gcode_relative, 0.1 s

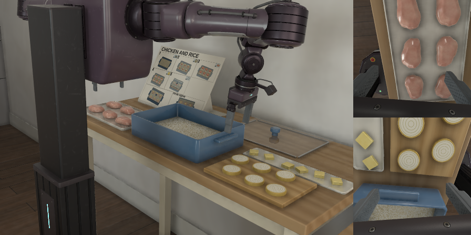R 362 -260 141, -2 14 -99, -98 -18 0, 110. L 323 399 140, 1 0 -100, 98 -18 1, 110. Base. Camera -621 -1003 560, 66 68 -31, 73 -69 2

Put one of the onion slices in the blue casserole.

T1 G91 G1 X2.2 Y-2.7 Z-0.7 A-1.7 B-0.4 C3.4 S110.0
